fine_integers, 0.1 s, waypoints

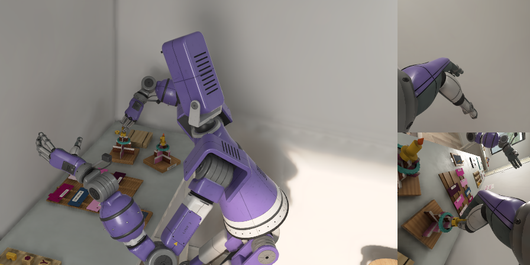R 396 -458 145, 50 -6 -86, 10 99 -1, 0, tips 16 36 124, 16 58 125, 7 44 67, -10 41 60. L 549 133 412, 28 -95 17, -93 -31 -22, 96, tips 15 12 123, 21 -106 124, 4 -106 125, -13 -107 122. Base. Camera 255 1474 1166, -9 -88 -47, -100 5 8
39642,-45799,14515,1330,26099,-442,31,1552,3592,12406,1577,5803,12547,671,4443,6693,-986,4150,5971,54911,13286,41248,11963,-11233,16739,9600,1503,1197,12309,2111,-10564,12424,396,-10618,12530,-1255,-10691,12154,0,0,0

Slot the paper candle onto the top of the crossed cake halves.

39619,-45736,14315,1900,26069,-596,79,1607,4098,12254,1602,5306,12389,664,4456,6639,-992,4236,5907,54922,13282,41243,11971,-11230,16731,9600,1501,1195,12310,2112,-10563,12425,396,-10616,12531,-1257,-10692,12153,-63,-7,-2
